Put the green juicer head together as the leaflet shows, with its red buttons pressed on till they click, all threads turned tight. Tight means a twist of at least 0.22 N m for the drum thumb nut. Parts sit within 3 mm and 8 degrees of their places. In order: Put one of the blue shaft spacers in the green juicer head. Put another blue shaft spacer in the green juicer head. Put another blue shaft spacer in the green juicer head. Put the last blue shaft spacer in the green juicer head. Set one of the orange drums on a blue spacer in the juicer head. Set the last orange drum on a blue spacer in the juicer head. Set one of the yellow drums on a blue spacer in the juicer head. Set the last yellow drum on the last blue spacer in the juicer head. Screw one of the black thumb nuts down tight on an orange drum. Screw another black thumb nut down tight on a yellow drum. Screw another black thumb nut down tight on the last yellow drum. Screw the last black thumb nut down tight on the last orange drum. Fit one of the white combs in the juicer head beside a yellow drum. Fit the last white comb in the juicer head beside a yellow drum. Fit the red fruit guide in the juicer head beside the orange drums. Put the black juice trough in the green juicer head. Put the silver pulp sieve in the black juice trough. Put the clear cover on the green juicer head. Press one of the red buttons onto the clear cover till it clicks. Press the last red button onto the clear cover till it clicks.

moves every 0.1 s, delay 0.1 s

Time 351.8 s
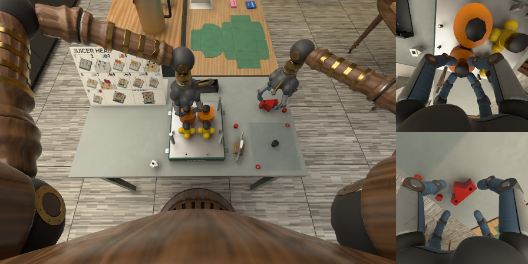C564 R597685391500600500490500599104t500438679i561500679m500562679r438500679e650595302 L487674367500600500586500450044t500532678i531500679m500468679r468500679e395557349 E500564

L499499499500505500500t500496500i496500500m500505500r506500500
L499500499500505500500m500505500e502499501
L499500499500507500500t500496500i496500500m500506499r506500499e505497502
L499499499500513500500t500496500i496500500m500506499r501500499
L499500499501521500500t500496500i496500500m500501499
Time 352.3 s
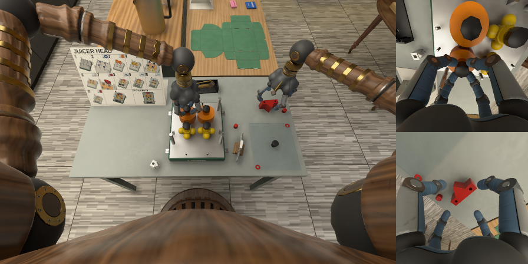C564 R597686391500600500490500599104t500438679i561500679m500562679r438500679e650596302 L487675367500600500578500438034t500527679i527500679m500473679r473501680e396556349 E500564

L499500499501532500500t500499500i499500500m500503499r503499499e503497501
L499499499500541500500t500496498i493500497m501509496r511499496
L499499499500545500500t500491495i487500493m501516492r517499492e503495501
L499500499500546500500t500488493i483500490m501519490r520499490
L500499499500546500500t500489494m500518491e503496501
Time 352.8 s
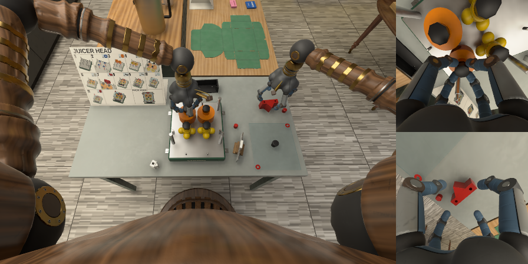C564 R597685391500600500490500599104t500438679i561500679m500562679r438500679e650595302 L487674367500600501505501400031t500525678i525501678m500475678r475501679e397553349 E500564

L500499499500546500500r518499491e503495501
L499499499500547500500i484499492e503495501
L499499499500547500500
L499499499500546500500e503497501
L499499499500546500500
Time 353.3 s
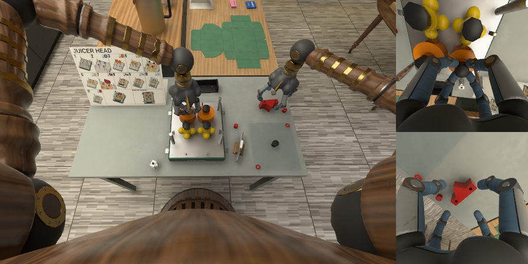C564 R597685391500600500490500599104t500438679i561500679m500562679r438500679e650595302 L487674367501600501431501427031t500525678i525501678m500475678r475501679e398550350 E500564

L499499499500546500500e503497501
L499499499500546500500
L499499499500547500500e504497501
L499498499500547500500
L499499499500546500500m498517492e506499502
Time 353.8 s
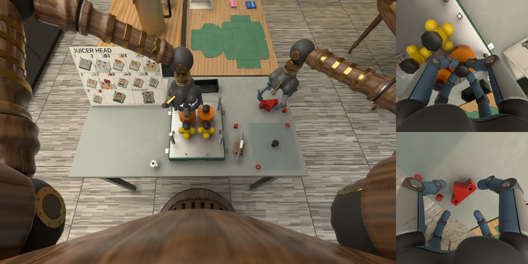C564 R597685391500600500490500599104t500438679i561500679m500562679r438500679e650595302 L487674367501600500400501509031t500525678i525500678m500475678r475501679e399547350 E500564

L499499499500546500500
L499499499500547500500e503497501
L499499499500546500500
L499499499500546500500e503498501
L499499500500546500500
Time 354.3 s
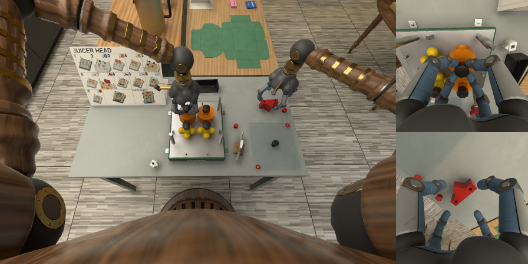C564 R597685390500600500490500599104t500438679i561500679m500562679r438500679e650595302 L487674366500600499452501588031t500525678i525500678m500475679r475501679e401546350 E500564

L499499500501547500500e503499501
L499499499501547500500m498518491r517501492
L500499499500546500500e506500502
L500499500500546500500
L500499500501546500500e503498501
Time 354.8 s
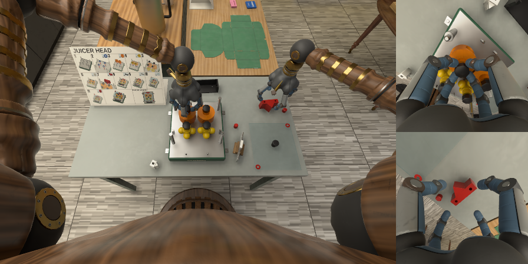C564 R597685391500600500490500599104t500438679i561500679m500562679r438500679e650595302 L487674367499600499538501592031t500525678i525500678m500475679r475501679e402545351 E500564

L499499499501546500500
L500499499500547500500e503499501
L500499499500547500500
L500499499500542500500e503499501
L500499499500535499500e505496501
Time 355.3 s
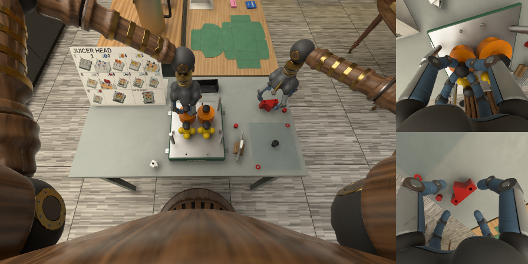C564 R597685390500600500490500599104t500438679i561500679m500562679r438500679e650595302 L487674367499600500595501532031t500525678i525500678m499475679r475501679e404543351 E500564

L500499499500523499500r518499491
hold
Le504499501
hold
hold
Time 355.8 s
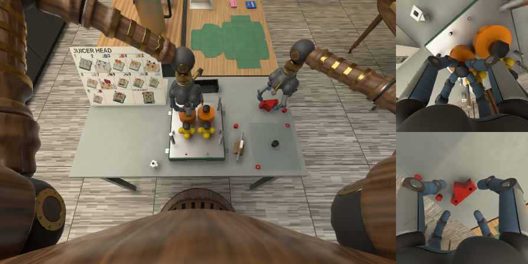C564 R597685391500600500490500599104t500438679i561500679m500562679r438500679e650595302 L487674367499600500598501519031t500525678i525500678m499475679r475501679e405541351 E500564

L500499499501498500500t500491495i486500493m499516492r516500492
L500499499501495500500t500496498i493500497m500507497r507500497
L500499499500488500500t500501500i501500500m499500500r500501500
L500499499500480499500t500501500m499499500r499500500
L499499499500468499500t500502500i501500500m499499500r498501500e498503500
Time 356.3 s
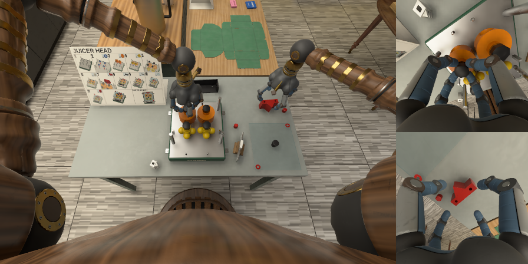C564 R597685391500600500490500599104t500438679i561500679m500562679r438500679e650595302 L487674367499600500594501535034t500526678i527500679m500473680r473500679e404542351 E500564

L499499499500457500500t500503500i502500499m499499499r498500499
L499499499500453500500t500504500i504500499m500497499r496500499e499504500
L499500499500454500500t500502500r497500500
L499499499500454500500i502499500m499498499e501504501
L499499499501453500500t500501500m500498500r498500500
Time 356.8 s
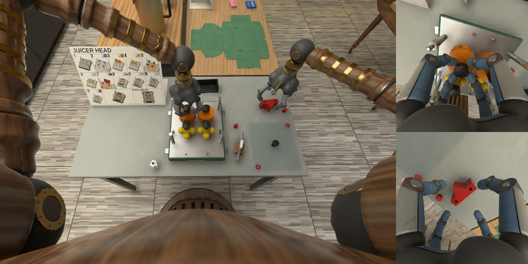C564 R597685390500600500490500599104t500438679i561500679m500562679r438500679e650595302 L487674367500600499534501594040t500530678i530500678m500470678r470501679e404543351 E500564

L499500498501453500500i501500501e502504501
L498500498500454500500t500502501
L499499499500454500500i501500501e499502500
L499499499500454500500
L500499499500454500500e501503501
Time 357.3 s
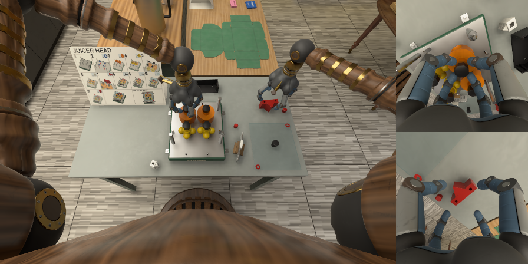C564 R597685391500600500490500599104t500438679i561500679m500562679r438500679e650595302 L487674367500600500440500580044t500532679i532500679m500469678r468501678e403543350 E500564

L499500499500454500500
L499500499500454500500e492514499
L499500499500453500500e487522498
L498499499500453500500
L499499499500454500500e497509500
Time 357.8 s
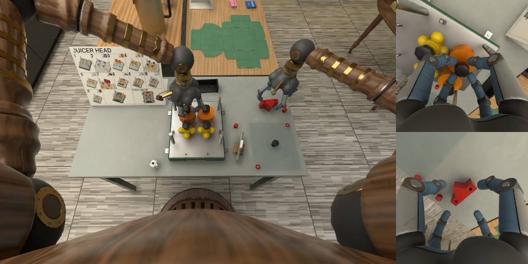C564 R597685391500600500490500599104t500438679i561500679m500562679r438500679e650595302 L487674367500600500400500503044t500532679i532500679m500468678r468501678e399550350 E500564

L500500499500454500500
L500500498500454500500e498506500
L499500498500453500500
L498499499500453500500e497506499
L498499499501454500500
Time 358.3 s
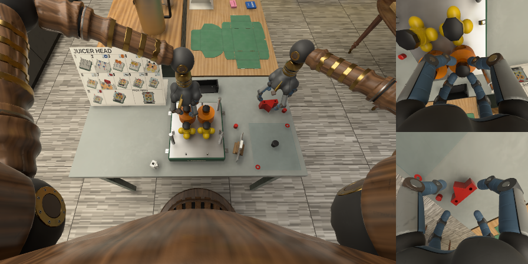C564 R597685391500600500490500599104t500438679i561500679m500562679r438500679e650595302 L487674367500600500429500429044t500532679i532500679m500468678r468501678e397552349 E500564

L499499499501454500500e499507500
L500499499500454499500e499507500
L500500499500454499500
L499500499500454500500e499509500
L499499499500453500500
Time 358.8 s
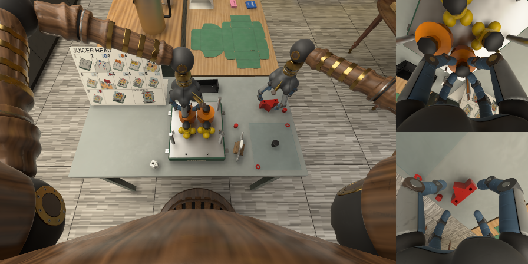C564 R597685391500600500490500599104t500438679i561500679m500562679r438500679e650595302 L487674367500600500510500401044t500532679i532500679m500468678r468501678e396556349 E500564

L499499499500453500500e499507500
L499500498500454500500
L499499499501457500500e497509500
L499500499500462500500
L499499499500474500500e500505500
